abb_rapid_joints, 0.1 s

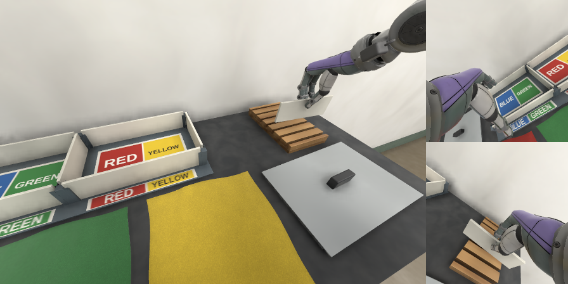R joints 139 91 -83 113 83 -68 21, 501 -402 128, 9 1 -100, 99 5 9, 0, tips 16 39 124, 21 55 125, 4 54 125, -13 53 121. L joints 125 78 -45 112 86 -99 30, 470 360 228, 0 0 -100, -100 0 0, 96, tips 15 12 123, 21 -106 124, 4 -106 125, -12 -107 122. Torso joints 247. Base. Head -20 41. Camera 211 -29 336, 71 -26 -66, -34 -94 0
T_ROB_R: MoveAbsJ [139.0,91.4,-82.8,113.5,83.1,-67.9,21.2], vmax, fine, tool0;
T_ROB_R: g_MoveTo 0.5;
T_ROB_R: Set_thumb [15.6,39.2,124.3];
T_ROB_R: Set_index [21.5,55.2,125.1];
T_ROB_R: Set_middle [4.3,54.1,125.0];
T_ROB_R: Set_ring [-12.7,52.7,120.9];
T_ROB_L: MoveAbsJ [124.9,78.3,-44.9,111.9,85.5,-98.8,30.2], vmax, fine, tool0;
T_ROB_L: g_MoveTo 96.0;
T_ROB_L: Set_thumb [15.1,12.1,123.1];
T_ROB_L: Set_index [21.1,-105.7,124.2];
T_ROB_L: Set_middle [4.0,-106.2,125.3];
T_ROB_L: Set_ring [-12.5,-106.9,121.5];
Set_torso [247.3];
Set_base [0.0,0.0,0.0];
Set_head [-20.0,41.3];

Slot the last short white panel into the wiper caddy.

T_ROB_R: MoveAbsJ [138.5,87.5,-81.3,114.7,85.5,-68.3,19.7], vmax, fine, tool0;
T_ROB_R: g_MoveTo 0.0;
T_ROB_R: Set_thumb [16.6,60.2,115.3];
T_ROB_R: Set_index [20.3,42.4,119.5];
T_ROB_R: Set_middle [4.6,48.6,122.5];
T_ROB_R: Set_ring [-12.4,50.7,120.0];
Set_base [0.0,0.1,0.0];
